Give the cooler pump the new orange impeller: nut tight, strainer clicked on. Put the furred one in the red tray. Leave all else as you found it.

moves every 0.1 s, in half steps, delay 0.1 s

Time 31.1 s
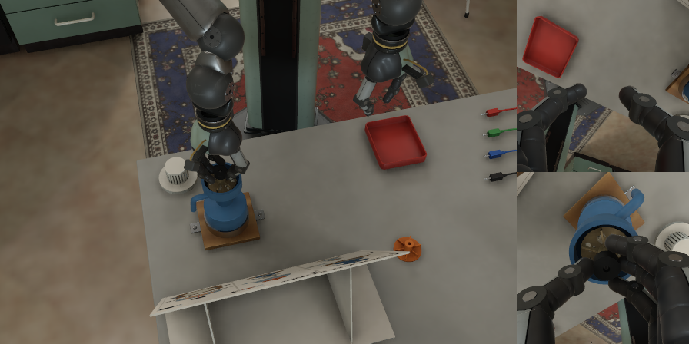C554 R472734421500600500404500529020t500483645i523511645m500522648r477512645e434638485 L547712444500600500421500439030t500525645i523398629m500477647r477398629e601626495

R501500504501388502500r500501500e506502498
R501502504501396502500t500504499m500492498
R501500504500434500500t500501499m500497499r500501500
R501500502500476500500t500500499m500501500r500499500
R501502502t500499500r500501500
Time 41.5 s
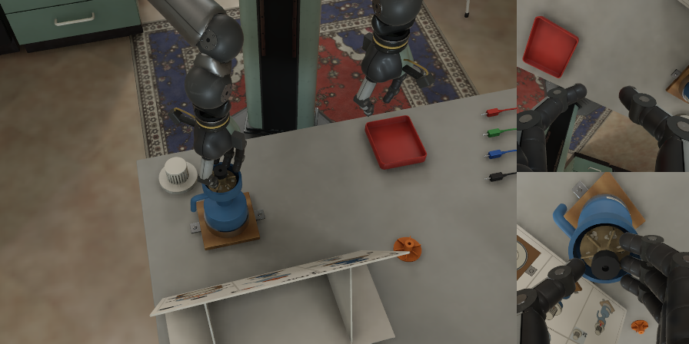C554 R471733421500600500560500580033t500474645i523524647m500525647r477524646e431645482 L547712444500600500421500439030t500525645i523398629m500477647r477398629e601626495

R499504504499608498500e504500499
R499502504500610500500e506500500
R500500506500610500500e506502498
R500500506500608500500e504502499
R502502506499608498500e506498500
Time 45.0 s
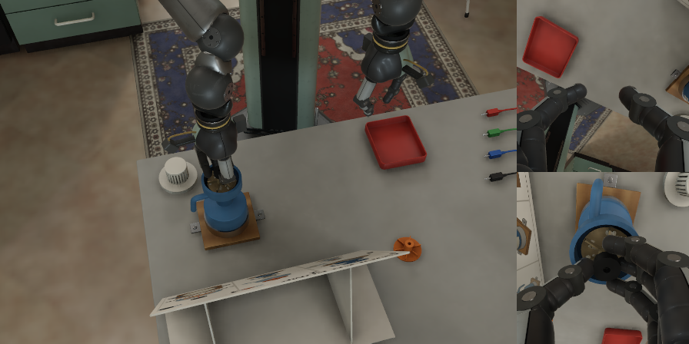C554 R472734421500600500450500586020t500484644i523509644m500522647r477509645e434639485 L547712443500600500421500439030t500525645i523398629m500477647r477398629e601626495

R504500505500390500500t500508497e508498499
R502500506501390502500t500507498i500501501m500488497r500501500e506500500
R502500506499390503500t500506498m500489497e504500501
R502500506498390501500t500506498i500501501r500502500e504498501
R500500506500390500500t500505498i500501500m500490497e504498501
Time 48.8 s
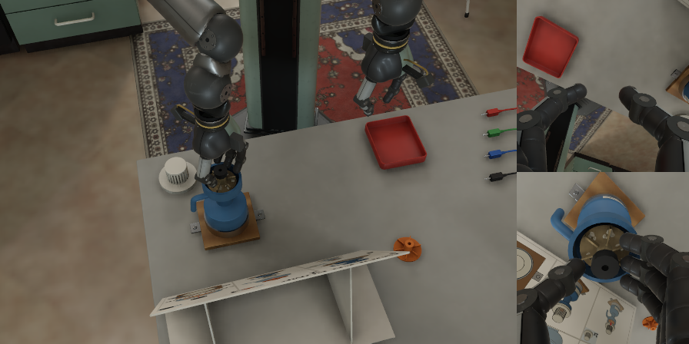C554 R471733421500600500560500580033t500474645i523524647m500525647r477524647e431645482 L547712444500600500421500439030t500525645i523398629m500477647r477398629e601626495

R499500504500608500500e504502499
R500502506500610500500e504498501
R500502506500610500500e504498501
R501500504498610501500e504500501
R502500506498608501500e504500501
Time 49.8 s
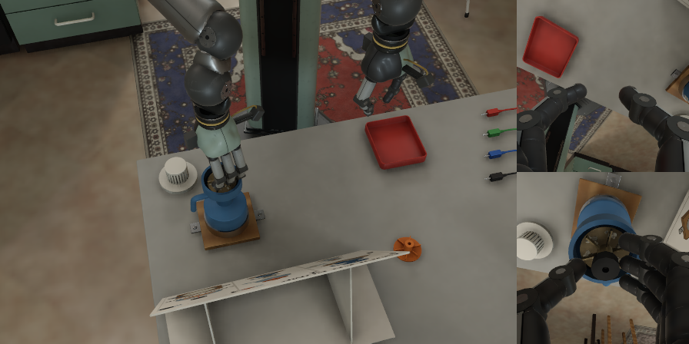C554 R471733422500600500544500410030t500475645i523522647m500523647r477522647e430644482 L547712444500600500421500439030t500525645i523398629m500477647r477398629e601626495

Rt500505500i500495500m500500499r500495500
Rt500505500i500496500
R501500504t500507498i500497499m500494499r500497499
Rt500515493i500493497m500489497r500493497
Rt500519490i500491496m500486496r500491496
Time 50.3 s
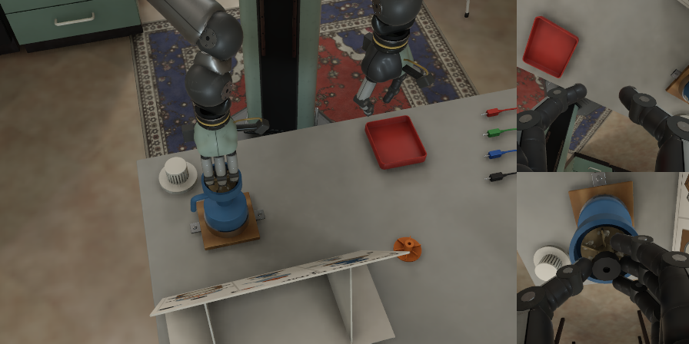C554 R471734422500600500516500401023t500482645i523516647m500523646r477516646e429645482 L547712444500600500421500439030t500525645i523398629m500477647r477398629e601626495

R501500502500476500500t500516492i500493497m500487496r500494497
R500500500500432500500t500517493i500495499m500485496r500495499
R500498500498402501500m500484496e518474509
R501498497498390501500i500498500
R503498497500388500500t500516493m500483495
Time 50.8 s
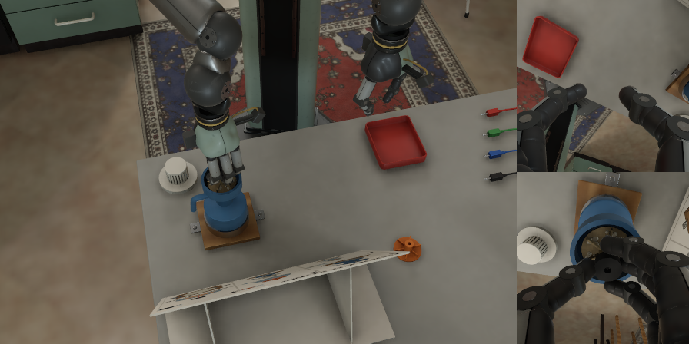C554 R471734422500600500555500416019t500485643i523507643m500522647r477507643e430642483 L547712444500600500421500439030t500525645i523398629m500477647r477398629e601626495

R503500497501388502500t500513494i500500501m500485496r500501500
R504500499501390502500t500511496i500502501m500487497r500502501e518492503
R506498498500388500500t500509497i500503501m500488497r500503501e512500498
R506500498500388500500t500507497i500503501m500489497r500503501e510504497
R506500500500386500500t500507497i500503501m500490497r500503501e511504496
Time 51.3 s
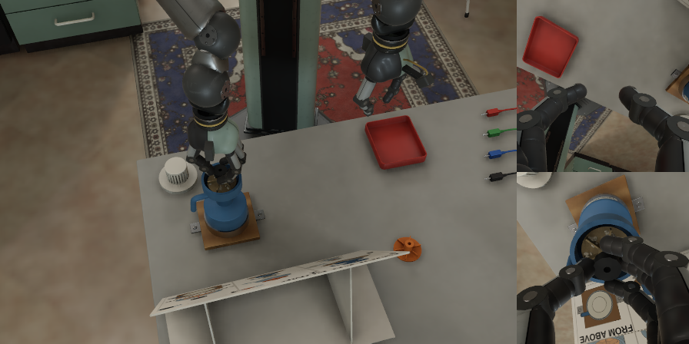C554 R470734422500600500600500503020t500484644i523507644m500522647r477508644e432638485 L547712444500600500421500439030t500525645i523398629m500477647r477398629e601626495

R506500500501388502500t500506498i500503501m500491498r500503502e512504498
R506500500499388503500t500506498e512502498
R507500502500388500500e510500499
R507500502500388500500e510500499
R507500502501390502500t500506498e512504498
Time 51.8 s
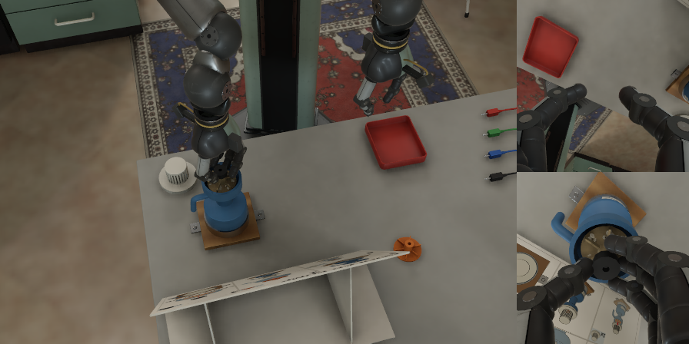C554 R471733421500600500548500588021t500483645i523511645m500521647r477511646e433638485 L547712444500600500421500439030t500525645i523398629m500477647r477398629e601626495

R508500504501388502500t500505498i500501500m500492498r500501500e512504498
R506500504500388500500e511498501
R506500504500390500500e509498501
R506500504498392501500e508500498
R504500505498390501500t500506498e506500498
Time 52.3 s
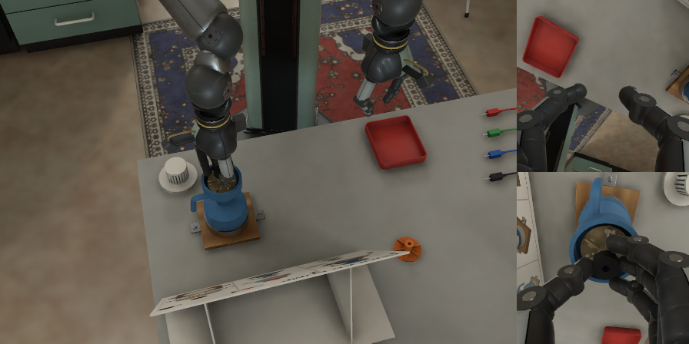C554 R472733421500600500449500586021t500483645i523512645m500521647r477512646e434638485 L547712444500600500421500439030t500525645i523398629m500477647r477398629e601626495

R504500505501390502500m500491497r500499499e506504498
R504500505501390502500t500507497i500499500e508502498
R502500506500392500500t500507498e506500498
R502500506500390500500m500490497e504500501
R500500506500390500500t500507498i500499500m500489497r500499500
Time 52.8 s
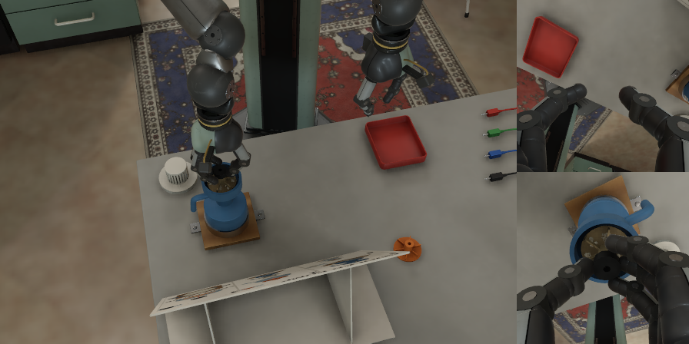C554 R472733421500600500400500501021t500483645i523511645m500522647r477511645e434638485 L547712443500600500421500439030t500525645i523398629m500477647r477398629e601626495

R499500504501392502500
R501500504501416502500t500504499m500495499
R501500502500458500500t500500499i500501500m500501500r500501500
Rt500499500
Ri500502500r500502500
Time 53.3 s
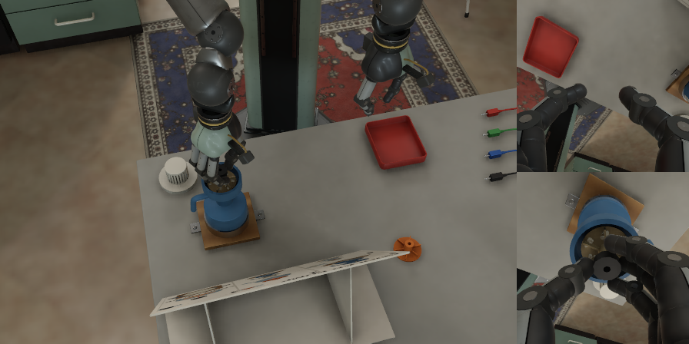C554 R472733422500600500429500429022t500483645i523510645m500523648r477511645e436634487 L547712444500600500421500439030t500525645i523398629m500477647r477398629e601626495

Rt500499500i500502500m500501500r500502500
Rt500499500i500502500r500502500
Rt500495499i500506500m500505499r500506500
Rt500492500i500510501m500506500r500510501
Rt500493500i500510501m500503499r500509501
Rt500496500m500500499r500507501
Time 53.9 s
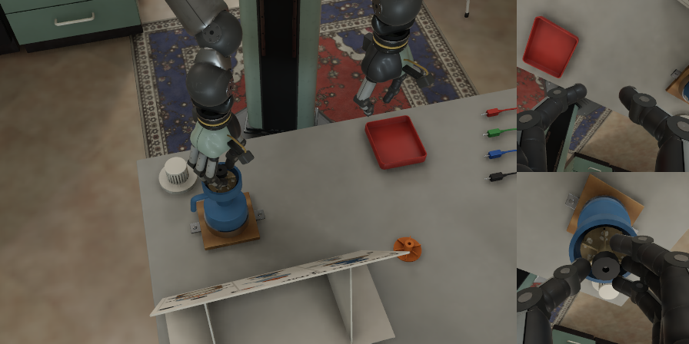C554 R472733422500600500429500429031t500478645i523517645m500527647r477517645e436634487 L547712444500600500421500439030t500525645i523398629m500477647r477398629e601626495

Rm500498500
Rm500497500
hold
hold
R503502503498542501500i500501500
R503502503500586500500
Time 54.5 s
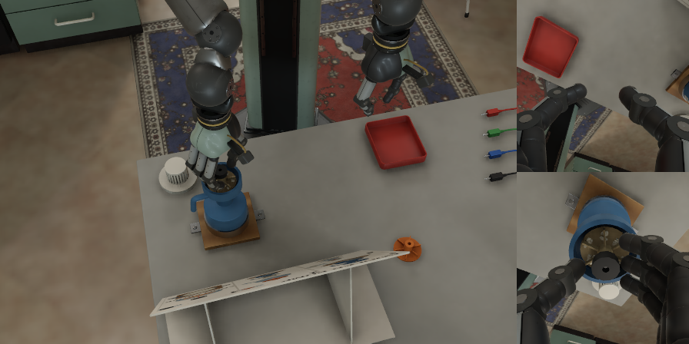C554 R472733422500600500429500429033t500474645i523523646m500525647r477524646e436634487 L547712444500600500421500439030t500525645i523398629m500477647r477398629e601626495

R501502502499602498500
R500502500499602498500
R501502502500602500500
R501502502500604500500
R501502502500604500500
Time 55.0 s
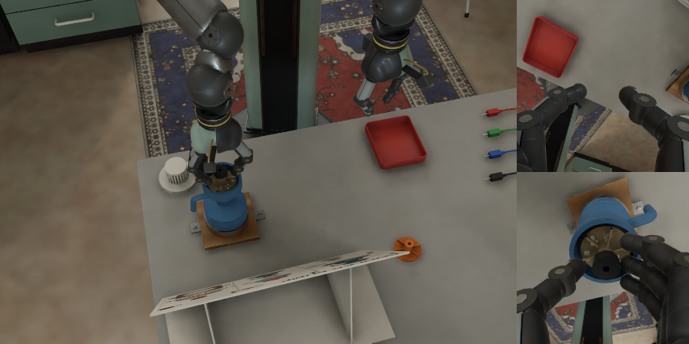C554 R472733421500600500400500510033t500474645i523524646m500525647r477524646e432640484 L547712444500600500421500439030t500525645i523398629m500477647r477398629e601626495

R500502500500604500500e503520491
R501502502500602500500e506512494
R499502503500602500500e508504498
R499500503500604500500e510498499
R499500503500604500500e508500499
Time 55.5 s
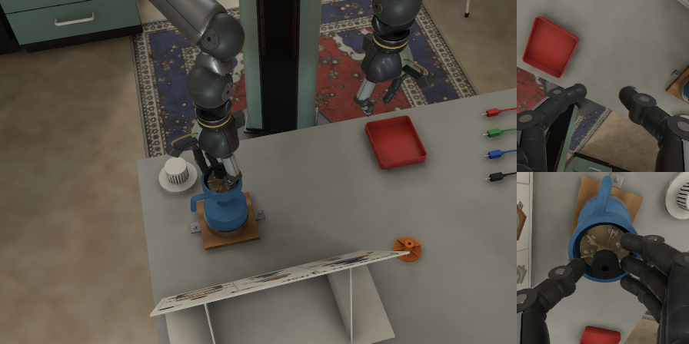C554 R472733421500600500452500588033t500474645i523524646m500525647r477524646e431645482 L547712444500600500421500439030t500525645i523398629m500477647r477398629e601626495

R501500502500604500500e506502500
R499502503500602500500e508504498
R499502503500602500500e504500501
R499502504500602500500e503500501
R499500504500602500500e504500501
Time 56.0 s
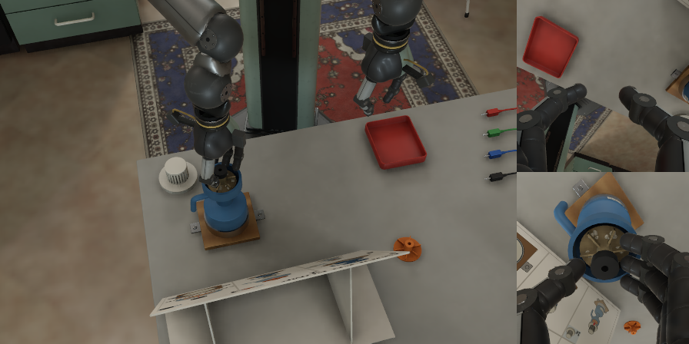C554 R471733421500600500545500589033t500474645i523524646m500525647r477524646e431645482 L547712444500600500421500439030t500525645i523398629m500477647r477398629e601626495

R499502504500602500500e503500501
R499502504500604500500e504500501
R499502504500602500500e504500501
R502500506498604501500e504502499
R502500506498602501500t500501500i500499500m500498500r500499500e504500499
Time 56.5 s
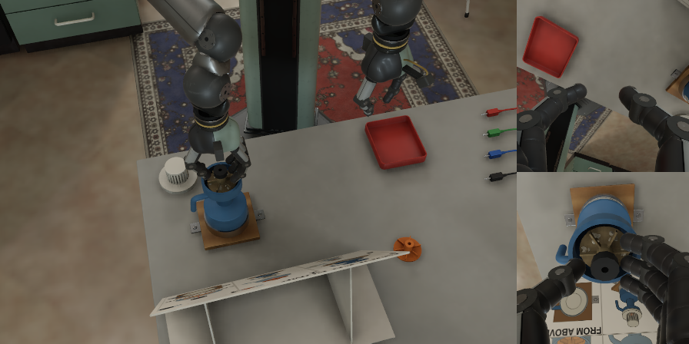C554 R471733421500600500599500514033t500474645i523524646m500525647r477524646e430644482 L547712444500600500421500439030t500525645i523398629m500477647r477398629e601626495

R502502506499602498500t500505500i500496500m500495500r500496500e504496501
R502502506499596498500i500492500m500495500
R501502504500560500500t500505500i500496500m500495500r500496500e506504498
R499502503500520500500t500505500i500496500m500500499r500496500
Rt500505500i500496500r500496500
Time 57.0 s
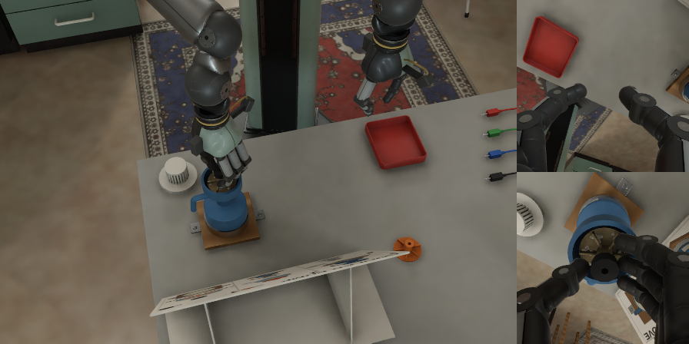C554 R471734422500600500577500436026t500478645i523519646m500522647r477520646e429645482 L547712444500600500421500439030t500525645i523398629m500477647r477398629e601626495

R501500504500500500500r500496500
R501500504500492500500t500506498i500498499m500494499r500498499
R501500502500454500500t500517492i500493497m500487497r500493497
R502500499500414500500t500526486i500488495m500482495r500488495
R502500499501394502500t500523487i500491496r500491496
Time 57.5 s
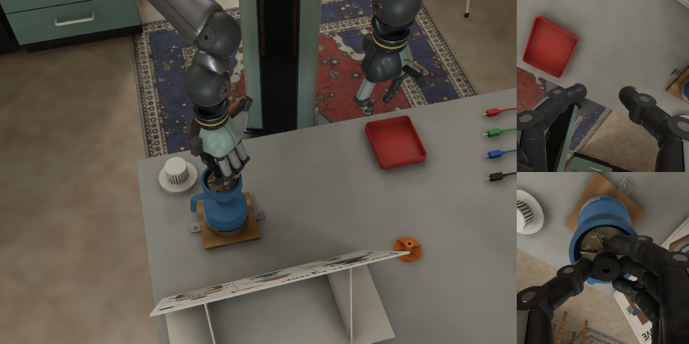C554 R471733422500600500584500446021t500483644i523514645m500522647r477515645e429643483 L547712444500600500421500439030t500525645i523398629m500477647r477398629e601626495

R504500499499390503500t500522489i500494498m500481494r500494498e526474510
R506498498500390500500t500519491i500498500r500498500
R508498499500390500500t500517492i500500501m500481494r500500501e518488505
R508498499501388502500t500516493i500502501m500482495r500501501e515500500
R509498501499388503500t500515494m500483495r500502501e511504496
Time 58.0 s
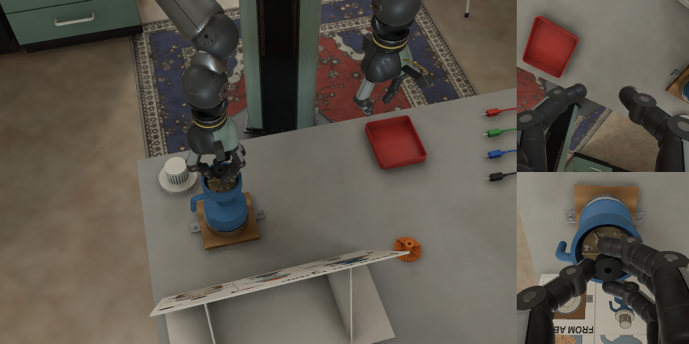C554 R470734421500600500591500542020t500485643i523505642m500523647r477505642e433638485 L547712444500600500421500439030t500525645i523398629m500477647r477398629e601626495

R509500503498390501500t500513494i500503501m500484495r500503501e509506495
R508500504500392500500t500512495i500503501m500485496e510504497
R508500504501390502500t500511495m500486496r500503501e512502498
R508500506501388502500t500511496i500502501m500487496e513500500
R506500506501390502500t500510496r500502501e510502499
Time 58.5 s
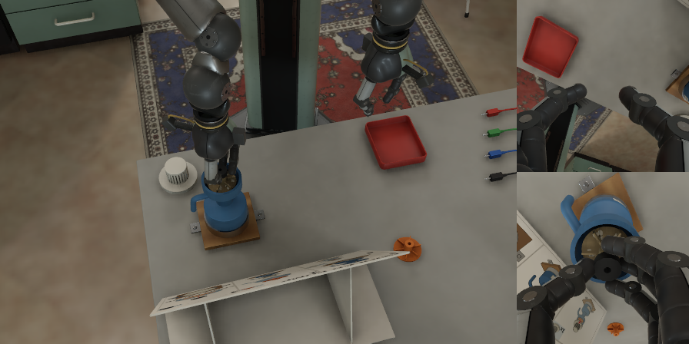C554 R471733420500600500511500599020t500485644i523508643m500523647r477508643e433639485 L547712443500600500421500439030t500525645i523398629m500477647r477398629e601626495

R506500506500392500500t500511496e508500499
R506500506500390500500e508498499
R504500507500388500500e508498499
R504500507501388502500e506502500
R502500508499390503500e504502501
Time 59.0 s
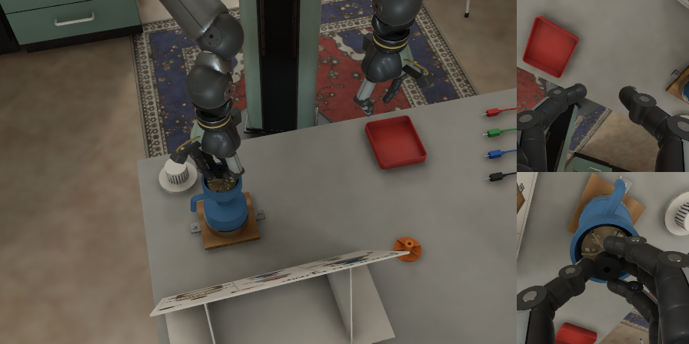C554 R472733421500600500421500561020t500484644i523509644m500522647r477510644e434638485 L547712444500600500421500439030t500525645i523398629m500477647r477398629e601626495

R501500508500392500500e504498501
R500500506500392500500t500510496e504496501
R500500506500390500500
R499500504501398502500
R499498504501420502500t500509497m500487497
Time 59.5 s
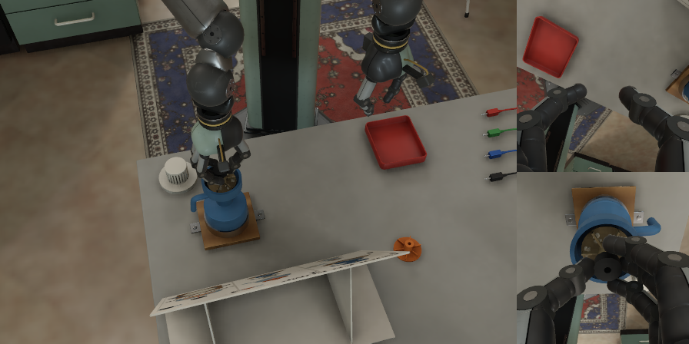C554 R472733422500600500407500464020t500484644i523509644m500522647r477510644e434636486 L547712444500600500421500439030t500525645i523398629m500477647r477398629e601626495

R499494503500450500500i500501501
R499496503500476500500
R501500502t500508497
Rt500508497m500488497r500501501
Rt500507498i500501500m500489497
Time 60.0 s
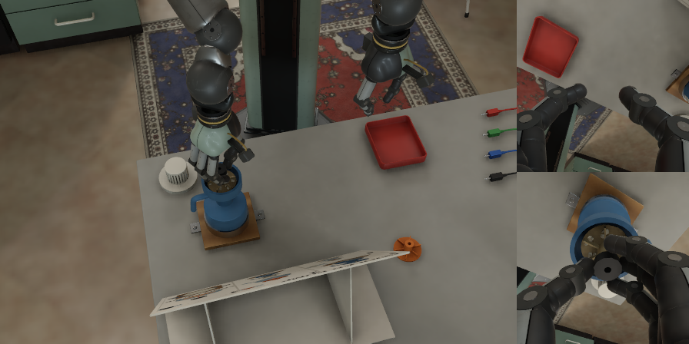C554 R472732422500600500430500429020t500484645i523510645m500523648r477510644e437633488 L547712444500600500421500439030t500525645i523398629m500477647r477398629e601626495

R501500502t500506498r500502501 L498502501
R501494502t500505498i500502500m500490497 L478506497
R499486503t500504498 L453512490500498500500
R494480506500506500500r500501500 L429516481
R485480513500514500500t500505498m500489496 L412520476500496500500
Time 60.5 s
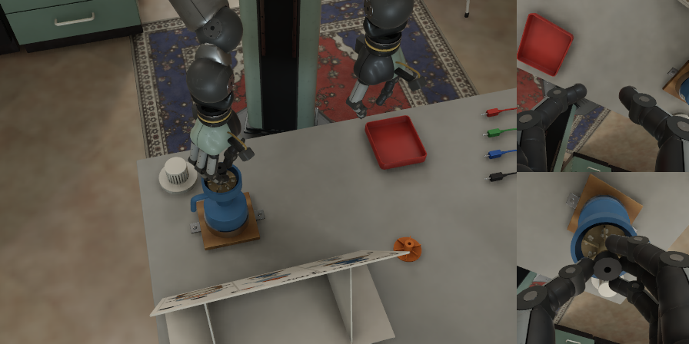C554 R472731422500600500430500429021t500484645i523512645m500523648r477512645e437632488 L542713442500600500421500438030t500525645i523398629m500477647r477398629e597625492

R466482526500518500500t500508497i500499500m500488496r500499500 L404522474
R445488537500520500500t500510496i500498499m500487496r500498499 L399522473498498501500
R425496547500522500500t500511496i500497499 L397520474e404508462
R415502555500522500500 L402520475499498503500e402510468
R409506558500522500500i500499500r500499500e397506531 L401522473499496503500
